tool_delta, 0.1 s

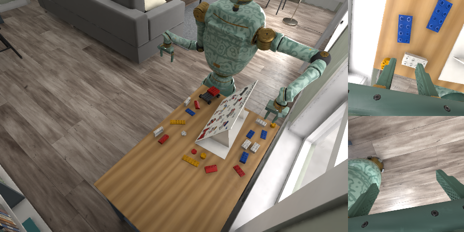R -5 1061 1528, -1 100 0, -77 0 63, 110. L 628 909 742, 1 100 1, -84 0 55, 37. Base. Camera 1741, 4 78 63, 100 -6 0

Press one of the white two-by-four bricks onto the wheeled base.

R500500500 L567498508501501506500 B500500500
